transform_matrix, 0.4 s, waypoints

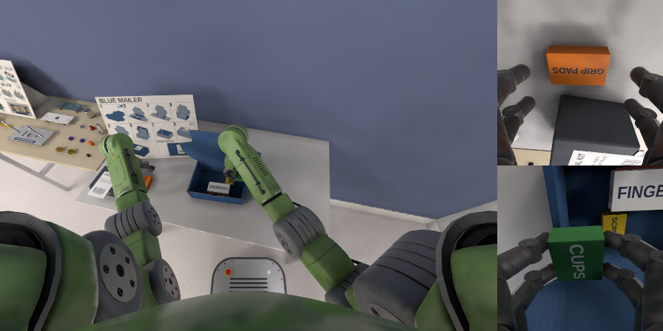R 483 39 108, 10 -3 -99, 17 99 -1, 44, tips 18 -33 146, 18 27 146, -18 28 146, -18 -31 147. L 483 487 55, 2 21 -98, -100 7 0, 97, tips 19 56 147, 18 -57 147, -18 -56 147, -18 56 147. Base. Head 0 58. Camera 102 2 786, 53 0 -85, 0 -100 0
right matrix: -0.981 0.166 0.096 0.483 0.164 0.986 -0.027 0.039 -0.100 -0.011 -0.995 0.108; gripper: 0.044; thumb: 0.018 -0.033 0.146; index: 0.018 0.027 0.146; middle: -0.018 0.028 0.146; ring: -0.018 -0.031 0.147
left matrix: -0.073 -0.997 0.016 0.483 -0.976 0.075 0.206 0.487 -0.206 -0.001 -0.978 0.055; gripper: 0.097; thumb: 0.019 0.056 0.147; index: 0.018 -0.057 0.147; middle: -0.018 -0.056 0.147; ring: -0.018 0.056 0.147
base: 0.000 0.000 0.000
head: 0.000 1.012

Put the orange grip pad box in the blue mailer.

right matrix: -0.968 0.146 0.204 0.516 0.142 0.989 -0.034 0.166 -0.207 -0.004 -0.978 0.109; gripper: 0.030; thumb: 0.018 -0.023 0.145; index: 0.018 0.010 0.141; middle: -0.018 0.010 0.141; ring: -0.018 -0.009 0.141
left matrix: -0.073 -0.997 0.016 0.482 -0.976 0.075 0.205 0.487 -0.206 -0.001 -0.979 0.055; middle: -0.018 -0.057 0.147; ring: -0.018 0.057 0.147
head: -0.002 1.011
